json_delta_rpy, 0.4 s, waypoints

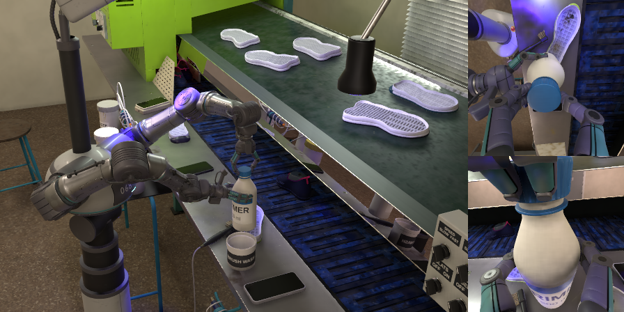R 410 159 937, 67 69 -28, 72 -70 0, 61, tips 0 -35 96, 8 37 97, -8 37 97. L 413 163 1008, 0 0 -100, 79 61 0, 29, tips 0 19 95, 8 -20 96, -8 -21 97. Camera 901 -1082 1721, -35 82 -45, 92 39 1

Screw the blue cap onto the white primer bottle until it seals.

{"right": {"position": {"x": -0.2, "y": -0.4, "z": 1.5}, "rotation": {"roll": 0.0, "pitch": 0.0, "yaw": -0.1}, "grip": 0.55, "thumb": {"thumb_x": 0.0, "thumb_y": 42.8, "thumb_z": -15.5}, "index": {"index_x": 0.0, "index_y": -38.0, "index_z": -9.0}, "middle": {"middle_x": 0.0, "middle_y": -39.0, "middle_z": -10.0}}, "left": {"position": {"x": 1.6, "y": -0.8, "z": -1.5}, "rotation": {"roll": -0.1, "pitch": 0.1, "yaw": -51.8}, "grip": 0.16, "thumb": {"thumb_x": 0.0, "thumb_y": -35.1, "thumb_z": -24.0}, "index": {"index_x": 0.0, "index_y": 31.9, "index_z": -16.9}, "middle": {"middle_x": 0.0, "middle_y": 33.9, "middle_z": -17.9}}}
